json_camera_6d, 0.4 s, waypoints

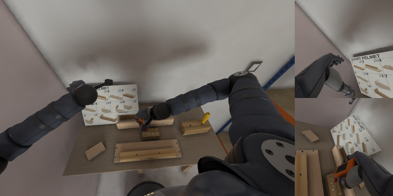R -26 152 624, -1 71 70, -76 -46 46, 36, tips 15 22 124, 21 72 125, 4 73 126, -13 73 122, -27 69 109. L -323 -19 559, -29 41 86, 63 76 -15, 96, tips 15 9 124, 21 -102 125, 4 -102 125, -12 -102 122, -27 -99 105. Base. Camera 1603, 0 -69 -72
{"right": {"position": [-0.026, 0.152, 0.624], "rotation": [-0.645, 0.535, -0.546, -0.764, -0.457, 0.455], "gripper": 0.036, "thumb": [0.015, 0.022, 0.124], "index": [0.021, 0.072, 0.125], "middle": [0.004, 0.073, 0.126], "ring": [-0.013, 0.073, 0.122], "little": [-0.027, 0.069, 0.109]}, "left": {"position": [-0.323, -0.019, 0.559], "rotation": [0.716, -0.505, 0.481, 0.634, 0.760, -0.145], "gripper": 0.096, "thumb": [0.015, 0.009, 0.124], "index": [0.021, -0.102, 0.125], "middle": [0.004, -0.102, 0.125], "ring": [-0.012, -0.102, 0.122], "little": [-0.027, -0.099, 0.105]}, "base": [0.000, 0.000, 0.000]}

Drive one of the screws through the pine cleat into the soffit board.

{"right": {"position": [-0.025, 0.151, 0.627], "rotation": [-0.646, 0.535, -0.545, -0.764, -0.456, 0.457], "gripper": 0.021, "thumb": [0.016, 0.055, 0.113], "index": [0.020, 0.053, 0.120], "middle": [0.004, 0.061, 0.121], "ring": [-0.012, 0.067, 0.121], "little": [-0.027, 0.069, 0.109]}, "left": {"position": [-0.323, -0.018, 0.558], "rotation": [0.716, -0.506, 0.481, 0.634, 0.760, -0.145], "gripper": 0.096, "thumb": [0.015, 0.010, 0.124], "index": [0.021, -0.102, 0.125], "middle": [0.004, -0.103, 0.125], "ring": [-0.012, -0.103, 0.121], "little": [-0.028, -0.101, 0.104]}, "base": [0.000, 0.000, 0.000]}
